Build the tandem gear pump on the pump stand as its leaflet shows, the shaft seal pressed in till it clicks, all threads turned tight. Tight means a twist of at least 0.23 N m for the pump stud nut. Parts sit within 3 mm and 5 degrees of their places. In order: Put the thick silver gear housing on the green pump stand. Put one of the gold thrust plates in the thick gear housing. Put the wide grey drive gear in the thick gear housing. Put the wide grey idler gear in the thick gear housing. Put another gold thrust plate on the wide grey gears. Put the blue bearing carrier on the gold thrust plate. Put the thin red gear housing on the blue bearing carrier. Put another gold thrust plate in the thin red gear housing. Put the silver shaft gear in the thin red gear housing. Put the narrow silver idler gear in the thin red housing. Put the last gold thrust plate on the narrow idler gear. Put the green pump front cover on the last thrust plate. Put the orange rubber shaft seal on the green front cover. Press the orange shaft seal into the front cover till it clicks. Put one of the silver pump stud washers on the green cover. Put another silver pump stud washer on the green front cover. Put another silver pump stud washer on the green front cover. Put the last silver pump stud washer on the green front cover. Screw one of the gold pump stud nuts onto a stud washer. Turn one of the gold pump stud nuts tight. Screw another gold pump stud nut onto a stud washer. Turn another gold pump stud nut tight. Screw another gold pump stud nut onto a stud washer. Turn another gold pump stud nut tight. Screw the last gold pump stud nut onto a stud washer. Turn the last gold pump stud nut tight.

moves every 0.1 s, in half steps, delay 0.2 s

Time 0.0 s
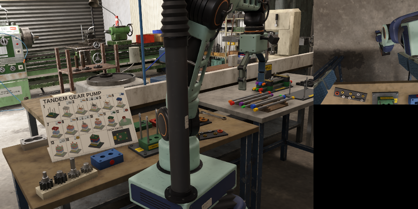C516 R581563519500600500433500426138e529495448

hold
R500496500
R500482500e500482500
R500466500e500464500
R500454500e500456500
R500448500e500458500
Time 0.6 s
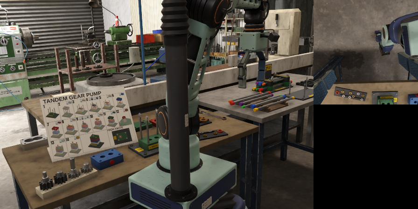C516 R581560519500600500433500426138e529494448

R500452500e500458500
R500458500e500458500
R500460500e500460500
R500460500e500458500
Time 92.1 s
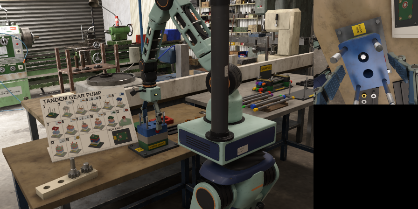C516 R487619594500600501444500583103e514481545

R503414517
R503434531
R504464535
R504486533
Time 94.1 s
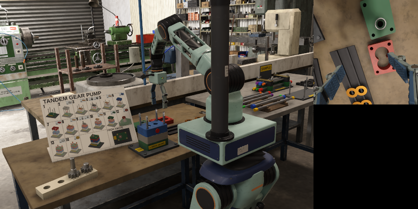C516 R496618666501600499448501585103e514514587

R501558527
R498534510
R498516502
hold
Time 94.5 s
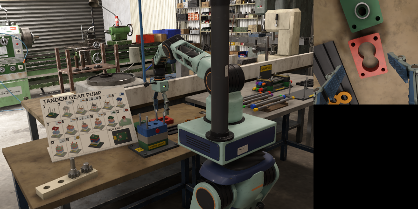C516 R498632678500600499448501586103e517533598

hold
hold
R500510502500500500503
R499524506
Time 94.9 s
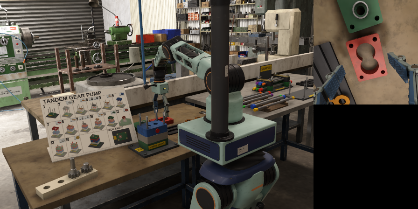C516 R498634678500600500449500586103e517534598

R501540506500498500500
R499548506
R499544504
R500530502
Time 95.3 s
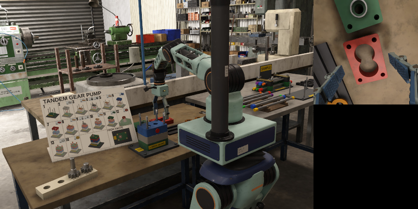C516 R498639679500600500448500585106e518538599

R500512500
hold
R498500500
hold
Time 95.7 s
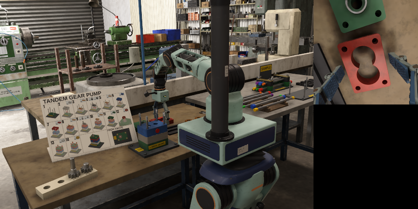C516 R498645679500600500448500585106e518544600

hold
hold
R500500500500500500468
hold
hold
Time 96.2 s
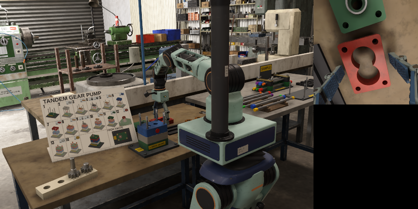C516 R498646679500600500448500585106e518543600

hold
hold
hold
hold
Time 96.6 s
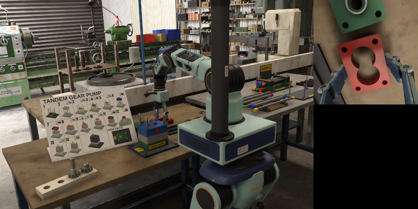C516 R498645679500600500448500585086e518543600

hold
R500494500
R500482500
R500458500
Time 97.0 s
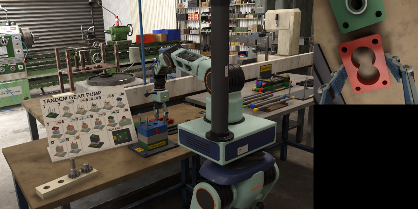C516 R498645679500600500448500585085e518543600

R501430496
R499408482
R497398461
R497404437
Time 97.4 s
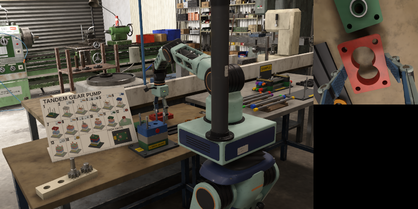C516 R498635679499600500448499585085e518537599

R496416416500498498500
R494426406
R493430401498498500500
R495432402496498499500
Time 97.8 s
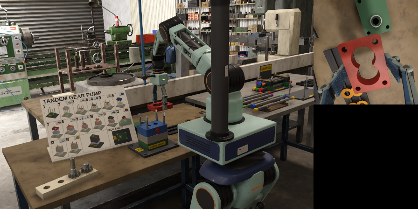C516 R497616664500600502447498585085e515513587

R497432404
R495432404498498498500
R493434401
R493442399498498500500
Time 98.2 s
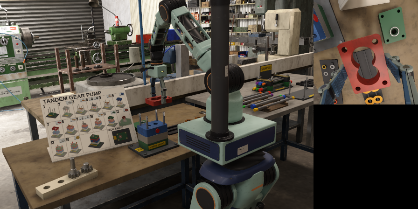C516 R496602643499600501446499584085e516493570

R494450395
R494462397496498499500
R495476402
R495486422498498498500
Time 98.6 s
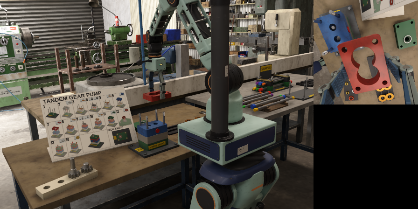C516 R494591621499600501445498584085e522479551

R497492447
R498498467
R499500473
R497510471
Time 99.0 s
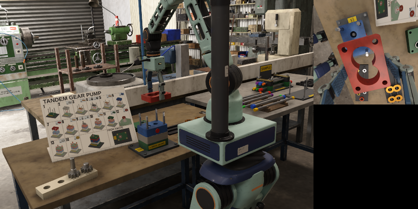C516 R493588606500600501444499583085e529472540

R496528465
R497538471500498500500
R501534484
R501522496
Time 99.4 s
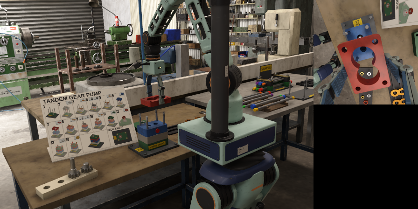C516 R493593599500600500444500583085e530472538

hold
hold
hold
hold
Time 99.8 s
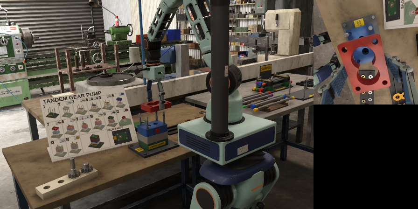C516 R493597598500600500443500582085e528472539

R491500492
R480504484
R475510481
R475514483
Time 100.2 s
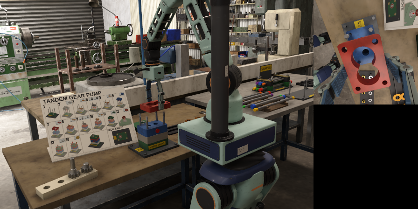C516 R491597597500600500443500582085e528472538

R484514489
R494510497
R500510500
R502510500
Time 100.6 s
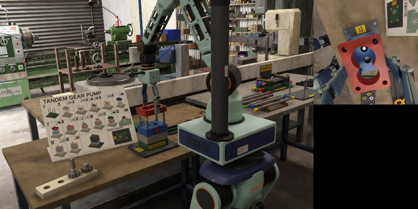C516 R487601594500600501443500582085e524474538

R502506500
hold
R500498498
hold
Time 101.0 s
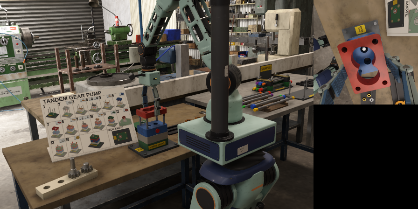C516 R487603594500600501443500582085e523474539

hold
hold
R500508500
R500520500
R500538500
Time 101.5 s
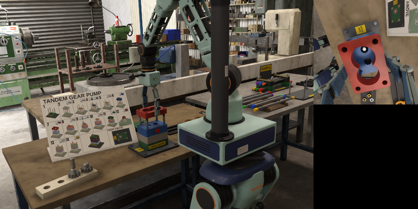C516 R487603594500600501443500582085e523474539

R500546500
R500542500
R500532502
R500520500
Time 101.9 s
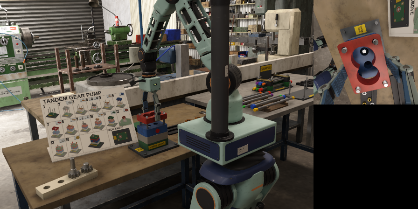C516 R487611594500600500443500582085e519477542

R500512500
hold
hold
R500502500500500500512
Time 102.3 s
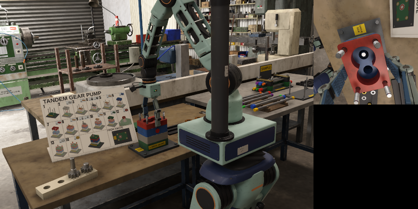C516 R487616594500600500443500582085e516479545

hold
hold
hold
R502498498
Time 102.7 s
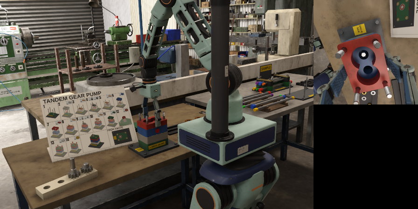C516 R487617594500600500443500582092e516479545

R500486500
R500470500
R500444500
R502424500
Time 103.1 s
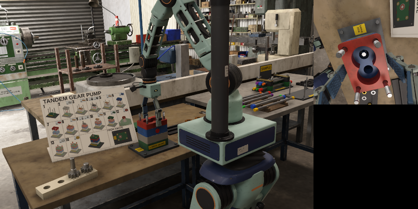C516 R487616594500600500443500582097e516479545

R505412507500496500500
R511418516500490500500
R518444525500484498500
R523470530500482498500
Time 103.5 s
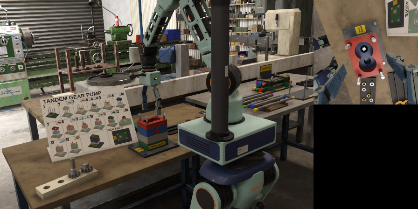C516 R487600595499600501442499582097e525473539

R518488525498484500500
R513496519498488500500
R515502521500488498500
R521504530500482498500
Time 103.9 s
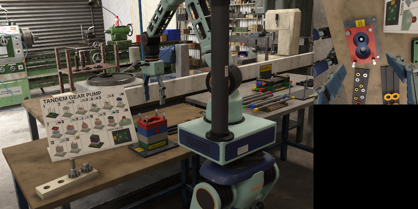C516 R491592600499600500433499574097e530472538

R534506547500472500500
R544510561500464500500
R551514568500460500500
R551520570500458500500
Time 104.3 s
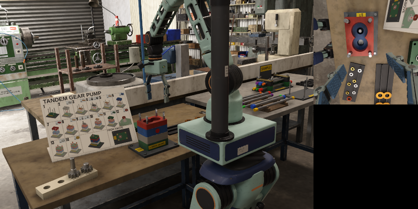C516 R496593607500600500423500564097e529473542

R551528570502458500500
R551532570502458500500e495526554
R551536568500458500500
R549540568500458500500
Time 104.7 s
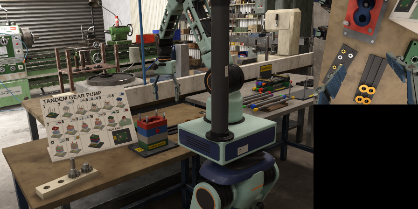C516 R507597622500600500407500537097e529477553

R549544568502458500500
R549544568502460500500
R549544568502460500500
R547542565502460500500
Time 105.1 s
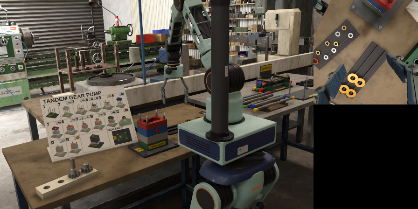C516 R518606637500600499400500506097e530484567

R549542566502460500500
R551544568502458500500
R549546568502460500500
R544548563502462500500
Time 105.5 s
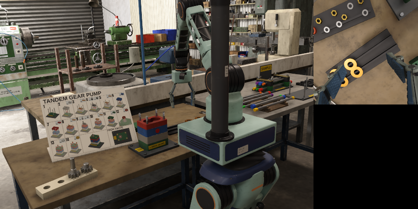C516 R529615651500600499403500475097e535494581

R534556547502472500500
R523564530502482500500
R509554516502490500500
R503536507
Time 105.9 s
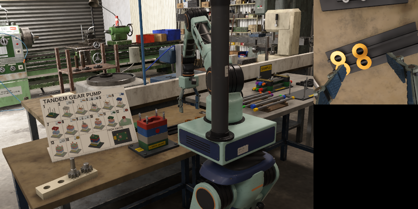C516 R539626664500600499413500450097e542506593

R502516500
R500506498
hold
hold
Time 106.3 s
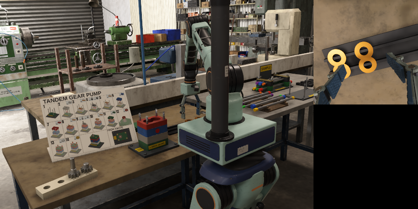C516 R540635666500600500416500446097e543512597

R500506498500500500460
R500512498500500500460
R500520498500500500460
R500522498
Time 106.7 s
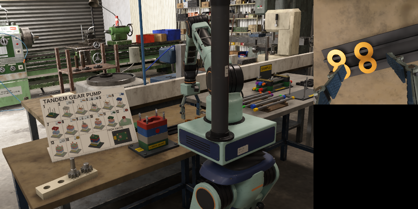C516 R540635666500600500416500446096e543512597

R500522498
R500518500
R500512500
hold
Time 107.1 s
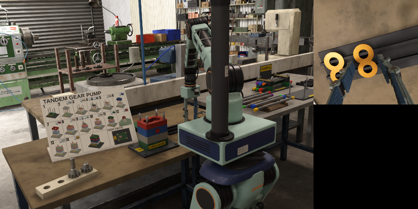C516 R540640666500600500416500446056e543514598

hold
hold
R500500500500500500485
hold
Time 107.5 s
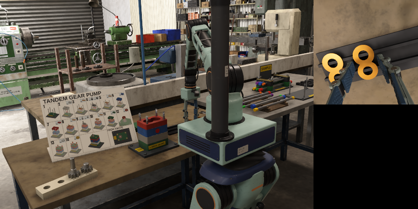C516 R540641666500600500416500446056e543515598

hold
hold
R500492500
R500480500500500500496
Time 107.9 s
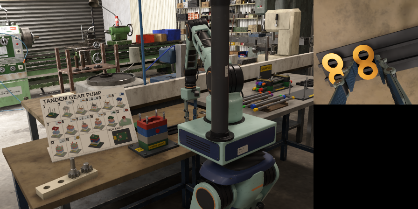C516 R540641666500600500416500446043e543515598

R495456493500504500500
R487432481500512500500
R473422467500520500500
R460430448500530500500
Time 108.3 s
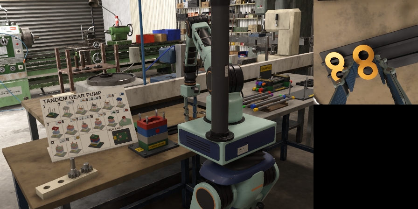C516 R540635665500600500415500448043e543512597

R452440437498540500500
R451444432498542498500
R451446432498542500500
R451448432498542500500
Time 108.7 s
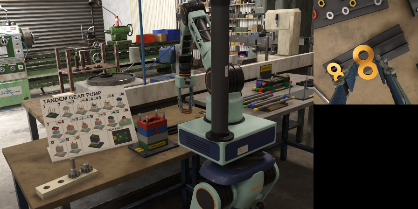C516 R531620653500600501404500471043e537498585

R449446430498542500500
R449446432498540500500
R449446432498542500500
R449448432498542500500
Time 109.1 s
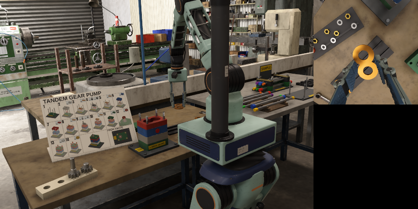C516 R520608639500600501400500502043e531486571

R449452432498542500500
R449456430498542500500
R448462428500544500500
R448470428500544500500
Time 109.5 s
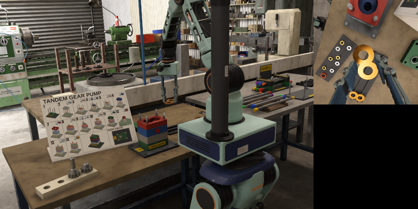C516 R509597624500600501406500533043e529478556

R449476430498544500500
R451484432498542500500
R459492446498534502500
R470496462500524502500
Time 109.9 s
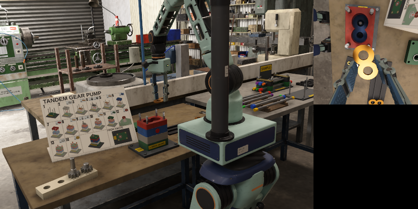C516 R498591608501600501422500562043e529473543

R482498476500516500500
R487500481500512500500
R483510479498514502500
R479528470498518502500
